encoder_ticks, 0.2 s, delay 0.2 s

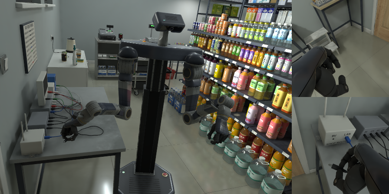R joints 10 14 20 97 -39 -88 86, 397 -490 68, 31 -12 -94, -44 -90 -3, 0, tips 19 35 106, 19 56 108, 6 45 63, -10 43 56, -22 42 50. L joints 32 16 -1 113 34 -100 -9, 441 269 155, 1 -34 -94, -100 0 0, 10, tips 18 -29 106, 18 -65 108, 6 -44 74, -10 -40 66, -21 -39 60. Torso joints 614. Base. Camera 1372 -163 752, -93 7 -37, 3 99 10
2162,2207,2276,3157,1609,1044,3025,0,19,35,106,19,56,108,6,45,63,-10,43,56,-22,42,50,2409,2229,2034,3335,2433,913,1948,10,18,-29,106,18,-65,108,6,-44,74,-10,-40,66,-21,-39,60,614,0,0,2048

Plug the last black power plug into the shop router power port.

2173,2273,2298,3073,1529,971,3156,0,20,43,102,20,48,104,6,45,63,-10,43,56,-21,41,51,2409,2229,2034,3335,2433,913,1948,10,18,-29,106,18,-65,108,6,-44,74,-10,-40,66,-21,-39,60,614,0,0,2048
